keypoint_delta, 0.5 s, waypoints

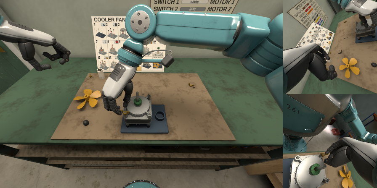R -61 270 191, 0 100 0, -71 0 -71, 10, tips 15 36 124, 25 64 127, 7 58 125. L -284 197 300, 0 100 0, -71 0 -70, 13, tips 17 -27 106, 17 -67 107, 6 -43 75. Base. Head 0 48. Camera 400, 0 74 67, 100 0 0

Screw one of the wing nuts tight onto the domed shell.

R508501505493499490502499511t501501499i496482494m500500500 L501500501496500496502500503t500500500i500500500m500500500 B500500500
